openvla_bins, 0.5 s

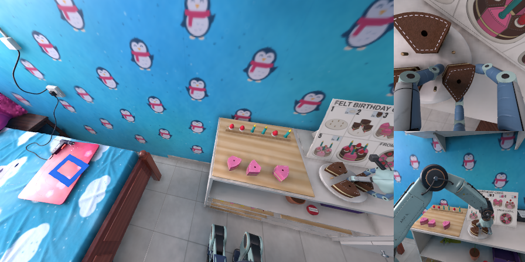R 713 218 565, 17 35 92, 97 12 -22, 65, tips 0 -41 147, 35 20 146, -34 20 146. Base. Camera 615, 0 -64 -77

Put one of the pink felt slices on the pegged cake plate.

126 115 113 128 128 128 131 128 125 128 130 130 128 125 130 129 128 128 128
